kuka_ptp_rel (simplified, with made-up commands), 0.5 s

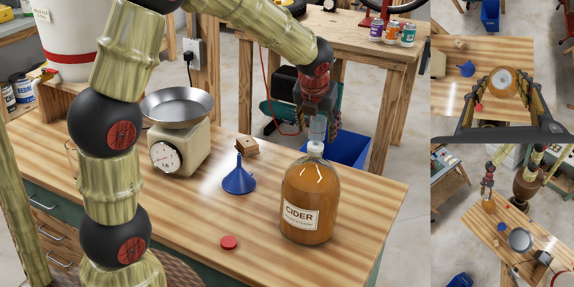R joints 21 4 14 109 26 31 134, 610 -150 348, 46 7 -89, 10 -99 -2, 68. Torso joints 337. Base. Camera -379 -494 974, 70 46 -55, 54 -84 -2

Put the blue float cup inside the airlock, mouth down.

PTP_REL {A1 -2.53, A2 -3.56, A3 -5.47, A4 -3.01, A5 -8.49, A6 12.38, A7 9.69}
GRIP(53.6)
